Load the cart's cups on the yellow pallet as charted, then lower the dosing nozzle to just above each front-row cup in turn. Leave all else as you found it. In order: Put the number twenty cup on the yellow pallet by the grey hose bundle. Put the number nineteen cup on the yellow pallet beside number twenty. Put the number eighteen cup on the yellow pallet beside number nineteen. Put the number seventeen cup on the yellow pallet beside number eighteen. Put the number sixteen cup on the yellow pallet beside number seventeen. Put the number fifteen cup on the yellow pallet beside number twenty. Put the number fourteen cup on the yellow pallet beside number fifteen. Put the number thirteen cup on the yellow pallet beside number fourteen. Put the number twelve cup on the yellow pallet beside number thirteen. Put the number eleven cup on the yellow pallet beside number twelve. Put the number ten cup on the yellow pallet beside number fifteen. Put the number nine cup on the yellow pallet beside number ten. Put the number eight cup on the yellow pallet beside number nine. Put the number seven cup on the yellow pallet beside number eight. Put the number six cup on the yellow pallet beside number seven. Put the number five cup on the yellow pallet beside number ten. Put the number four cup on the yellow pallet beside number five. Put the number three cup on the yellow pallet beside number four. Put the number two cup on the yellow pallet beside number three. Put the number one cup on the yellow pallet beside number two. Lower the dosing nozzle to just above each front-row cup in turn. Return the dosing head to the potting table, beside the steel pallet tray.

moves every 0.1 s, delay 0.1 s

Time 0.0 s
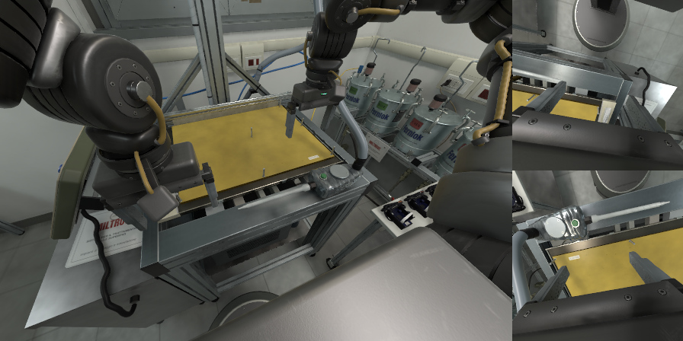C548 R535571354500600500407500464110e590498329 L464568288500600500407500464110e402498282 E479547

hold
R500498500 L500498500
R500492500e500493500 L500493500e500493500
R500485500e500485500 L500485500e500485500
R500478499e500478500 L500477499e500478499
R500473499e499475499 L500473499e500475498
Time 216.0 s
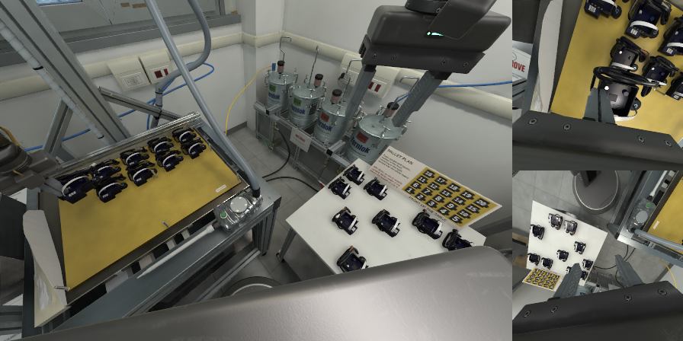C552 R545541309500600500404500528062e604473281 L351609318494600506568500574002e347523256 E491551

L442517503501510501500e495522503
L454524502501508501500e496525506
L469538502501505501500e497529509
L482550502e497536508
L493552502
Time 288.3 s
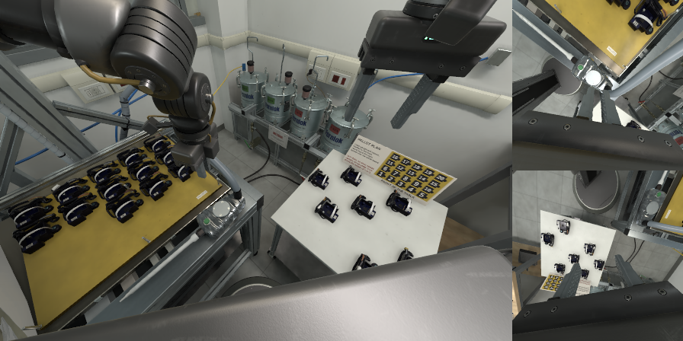C552 R545542309500600500404500527062e604474282 L463589320491600503530500595014e413499303 E491551

hold
B500500499
B500500492
B500500482
B500500471
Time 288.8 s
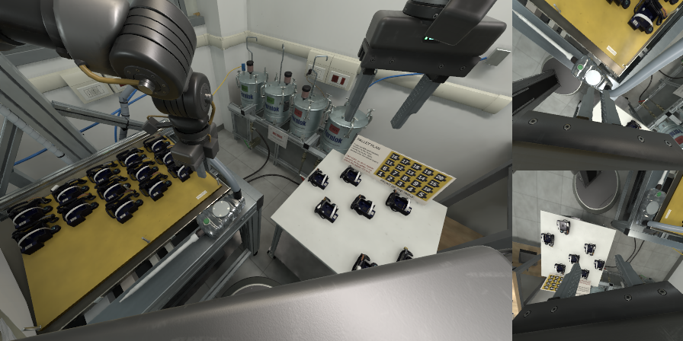C552 R545542309500600500404500527062e605474282 L463589320492600503530500595014e413499303 E491551

R502500499 L502499500 B500500461
B500500452
B500500445
L501500499 B500500437
B500500432
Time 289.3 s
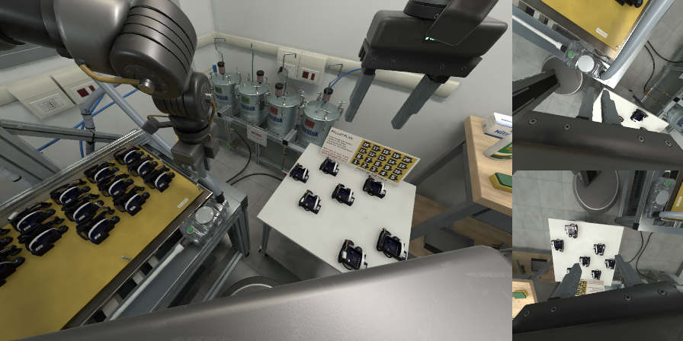C552 R545542309500600500404500527062e605474282 L463589320492600503530500595014e413499303 E491551

B500500427
R501500499 L501500500 B500500424
B500500421
B500500421
B500500422
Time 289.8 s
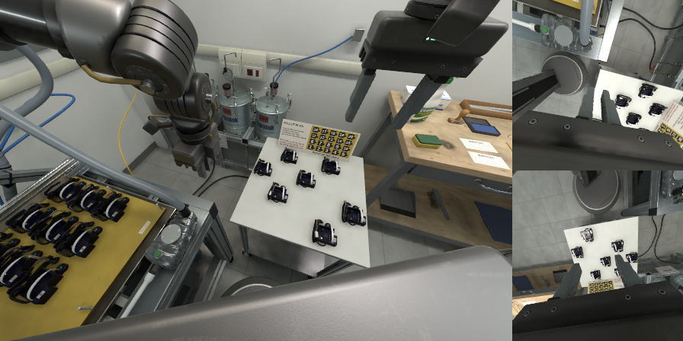C552 R545542309500600500404500527062e605474282 L464589320492600503530500595014e413499303 E491551

B500500425
B500500429
B500500435
B500500441
B500500448
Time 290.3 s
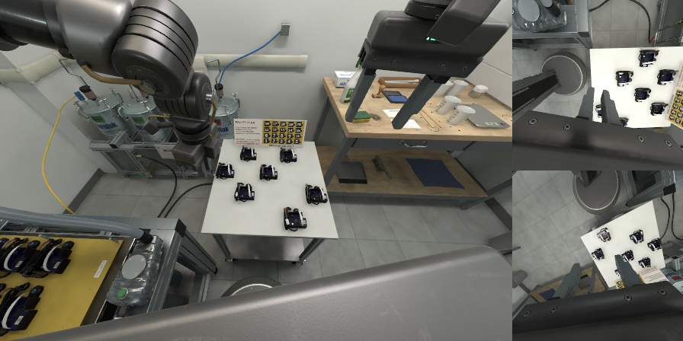C552 R545542309500600500404500527062e605474282 L464589320492600503530500595014e413499303 E490551

B500500457
R499499500 B500500466
L498500499 B500500475
B500500486
R498500500 L498500500
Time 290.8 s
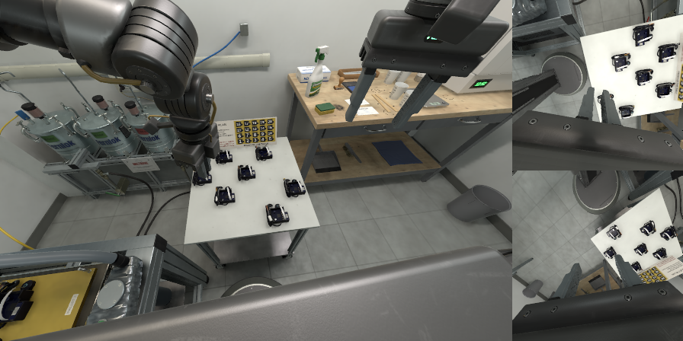C552 R545541309500600500404500527062e604474282 L463589320491600503530500595014e413499303 E490551

L498500500
hold
hold
hold
L501511505500498500500e506500501
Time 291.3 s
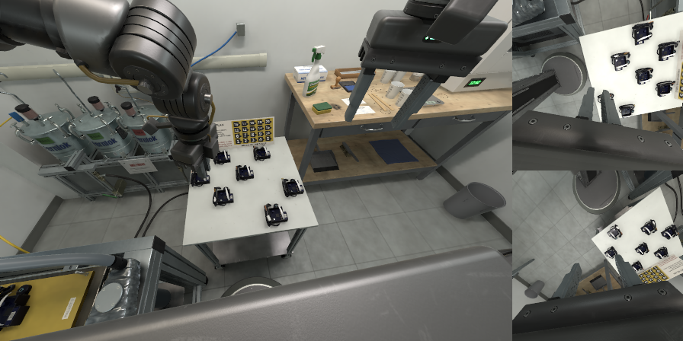C552 R545541309500600500404500527062e605474282 L463589320492600503530500595014e413499303 E491551

L501524510500495500500e510506506
L502541518500491500500e512523517
L503553524500489500500e513538524
L503562528500487500500e512551527
L504565528500486500500e512558526
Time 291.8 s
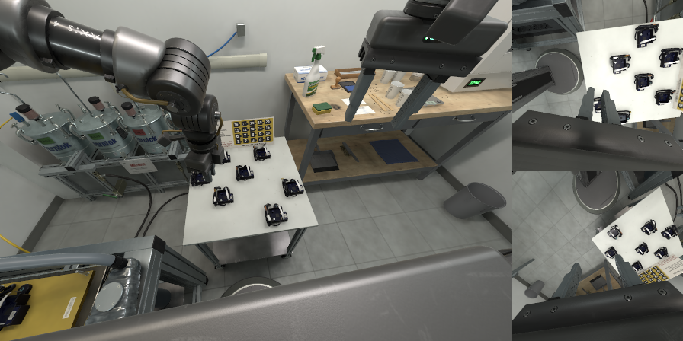C552 R545541309500600500404500527062e604474282 L464604327491600502520500598014e417507309 E491551

L504567528500485500500e512558522
L503567527501485500500e514555517
L503568526501487500500e516555513
L503568524501489500500e517556510
L503566520501492500500e519554506
